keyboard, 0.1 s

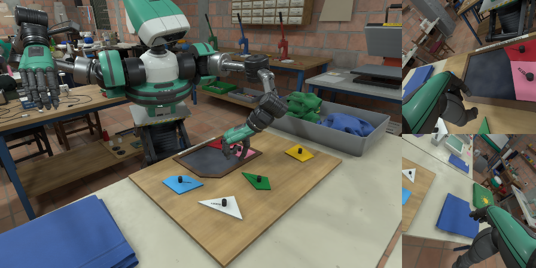R -406 197 650, 0 100 0, 38 0 -92, 96, tips 15 -12 123, 21 106 124, 4 106 125, -13 107 122, -28 104 102. L 97 437 703, -1 100 2, 97 1 -24, 14, tips 15 -26 124, 15 -68 125, 6 -43 74, -10 -40 66, -21 -40 60. Camera 511, -1 44 90, 100 3 0

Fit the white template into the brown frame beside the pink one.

L> a4 r1 s15 q8
